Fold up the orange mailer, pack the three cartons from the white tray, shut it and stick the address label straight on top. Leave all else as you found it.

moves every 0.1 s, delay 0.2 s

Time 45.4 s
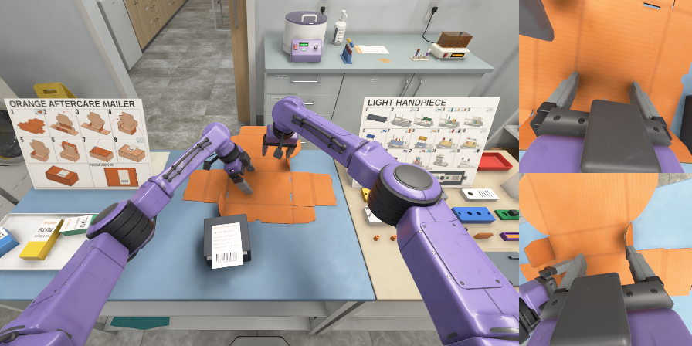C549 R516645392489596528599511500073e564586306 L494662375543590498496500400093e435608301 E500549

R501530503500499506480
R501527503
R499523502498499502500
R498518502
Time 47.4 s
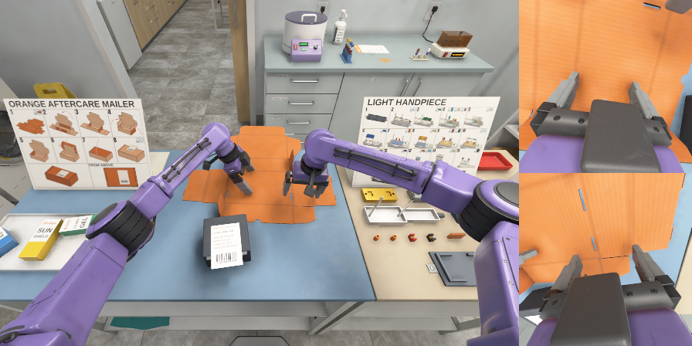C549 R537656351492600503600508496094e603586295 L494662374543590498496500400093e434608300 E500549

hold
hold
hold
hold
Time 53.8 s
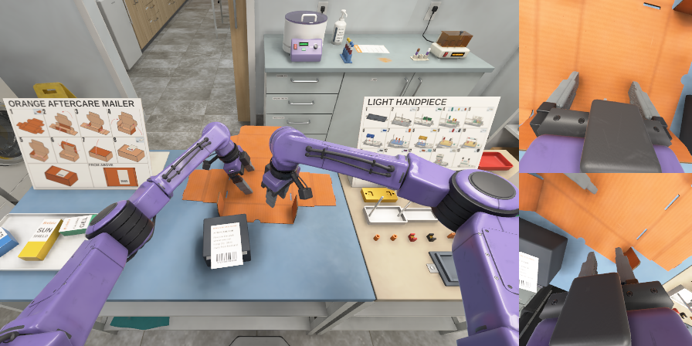C549 R514645343493600504570502571036e591585301 L494661374543590498496500400094e434608300 E500549

R500502502500500500500
hold
hold
hold
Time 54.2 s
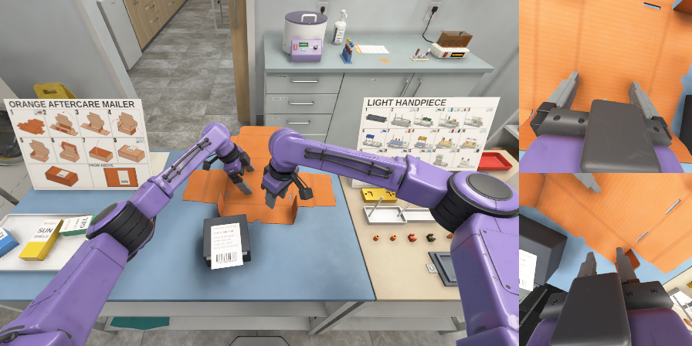C549 R514645343493600504568502573039e591586301 L494662374543590498496500400094e434608300 E500549

R499507503500492499510 L500515500
R497512503500484498521 L500516500
R496517502501478497500 L500517500
R495519502501476496512
R495520502501475496500e491513502
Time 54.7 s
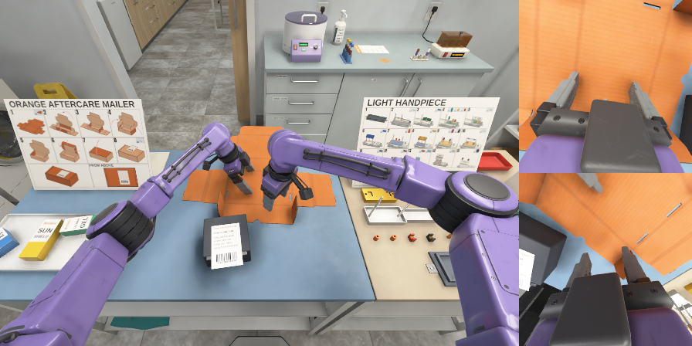C549 R513647343494600504563501577060e590587301 L494662374543590498496500400094e434608300 E500549

R495520503501475496511e492514501
R495520503501475497500e492514501
R495519503502475497511e491514501
R495519503502475497500e493512500
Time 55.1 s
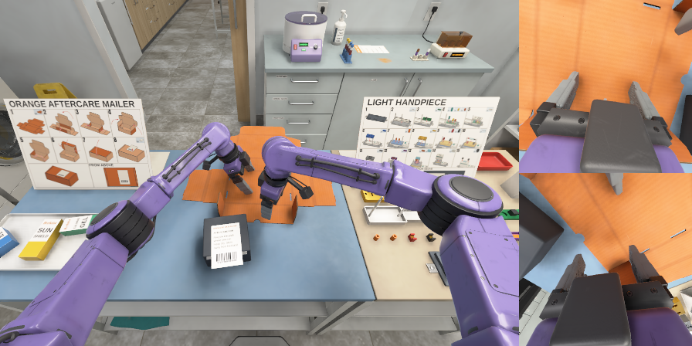C549 R512652343497600504540498592083e587590302 L494662374543590498496500400094e434608301 E500549

R495519502501476497500e492513500
R497517503501483497500
R499516503
R500513504
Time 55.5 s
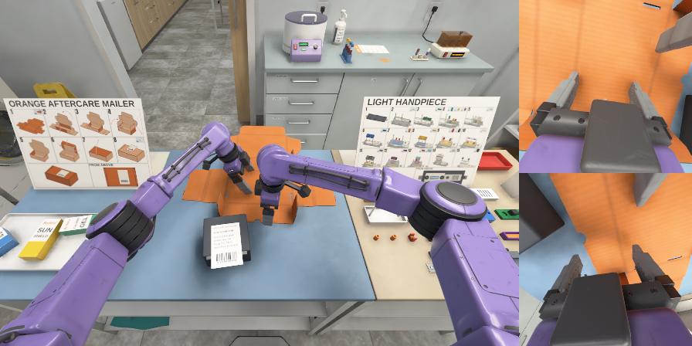C549 R510658343499600505512495599094e584594302 L494662374543590498496500400094e434608301 E500549

R500511505
R500509506
R500508507
R501506509
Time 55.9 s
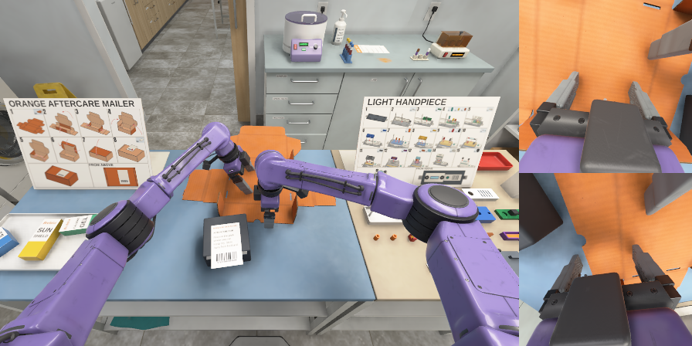C549 R510662343501600506504494600094e583596302 L494662374543590498496500400094e434608301 E500549

R501505512
R501504515
R501502515
R501500512
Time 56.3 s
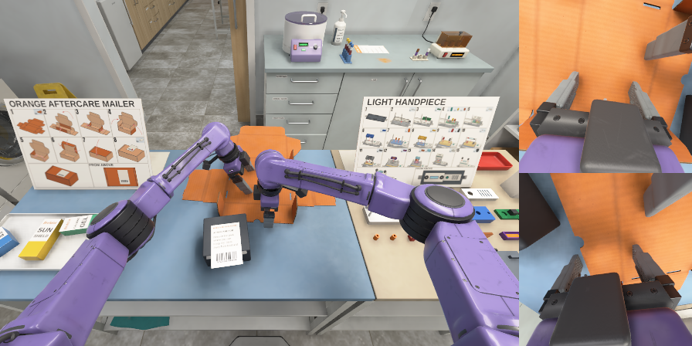C549 R509663345500600505504495600094e582597303 L493662375543590498496500400094e435608301 E500549

R501497511
R501493511
R500491511e501498500
R499503502499500500500e501501499 L500503503500500500500
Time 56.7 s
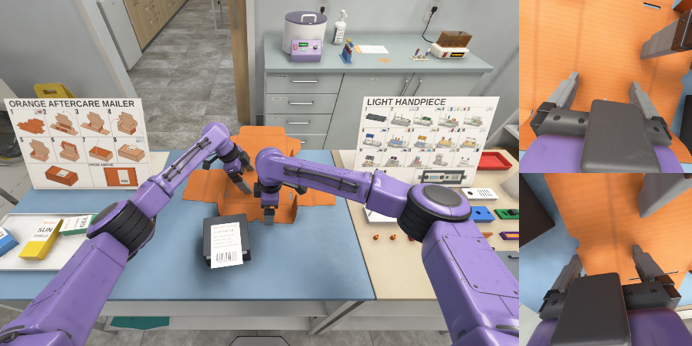C549 R510662347500600504504496600094e581596303 L493661375543590498496500400094e434608301 E500549

hold
R499508500
hold
hold
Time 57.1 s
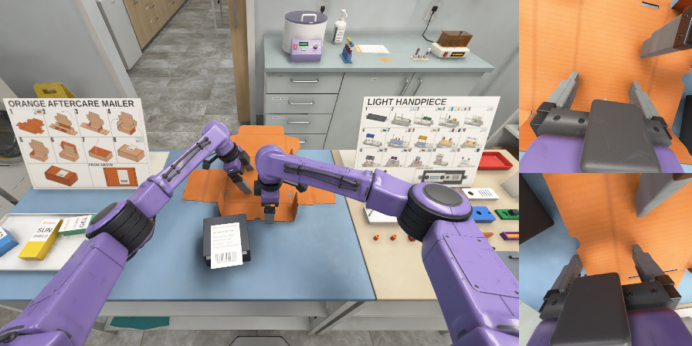C549 R510662346501600503503497600094e581596302 L493661374542590498496499400094e434608300 E500549

hold
hold
hold
hold
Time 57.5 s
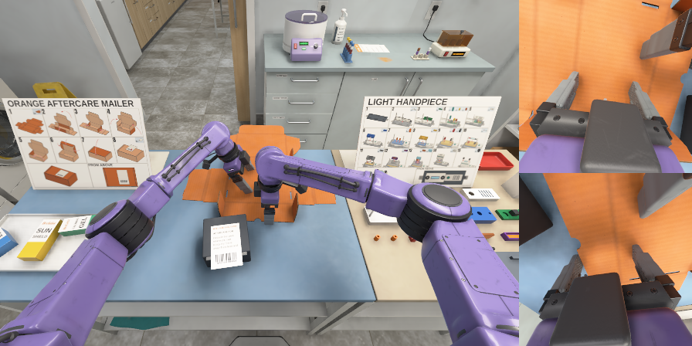C549 R510663346501600503503497600094e581596302 L493661374543590498496500400094e434608300 E500549

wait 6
R500500501502500500500 L500506501
R500500500503499501500 L500508500
R500501500 L500511500
R501503501 L500512500
R500504502500500500500 L500513500
